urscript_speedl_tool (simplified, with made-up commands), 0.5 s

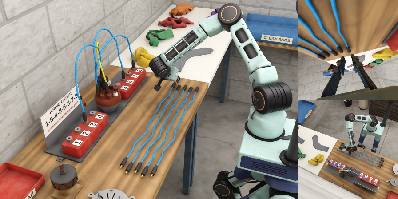R 108 864 1448, 29 64 71, -92 0 38, 25. Base. Camera 924, -1 56 83, 100 2 0

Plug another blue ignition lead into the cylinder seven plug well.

speedl(in_tool([0.032, 0.021, 0.051, -0.01, 0.00, -0.01]), a=5)
rq_move(213)
set_base([0.000, 0.000, 0.000])
